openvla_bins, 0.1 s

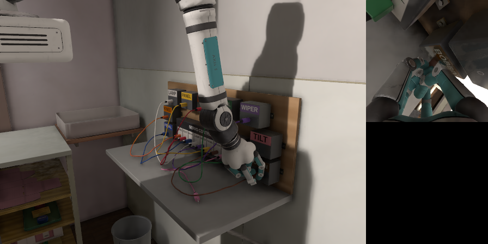R 217 167 820, 51 71 48, 51 20 -84, 14, tips 0 -7 143, -20 6 98, 7 18 149, -13 14 145, 9 3 130. Base. Camera 415, -2 -97 -24

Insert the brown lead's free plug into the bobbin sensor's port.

126 129 127 128 128 128 0 128 128 128 128 128 128 128 128 128 128 128 128 128 128 128 128 128 128
